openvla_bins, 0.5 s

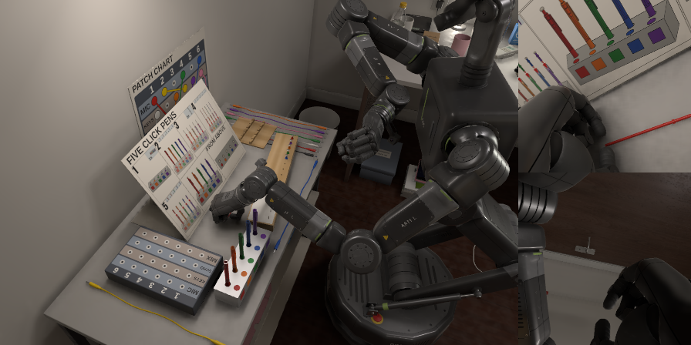R 196 -41 951, -90 42 9, 16 51 -85, 4, tips 17 33 106, 18 61 108, 6 43 74, -10 40 66, -21 39 60. L -96 140 1169, -1 72 70, 98 15 -14, 5, tips 18 -32 106, 18 -62 108, 6 -43 74, -10 -41 66, -22 -39 59. Base. Camera 1695, 0 -71 -70

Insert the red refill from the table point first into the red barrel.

128 128 128 128 128 128 11 128 128 128 128 128 128 128 128 128 128 128 128 128 128 128 128 129 129 129 128 128 1 128 123 128 128 131 127 128 128 128 128 128 128 128 128 128 128 128 128
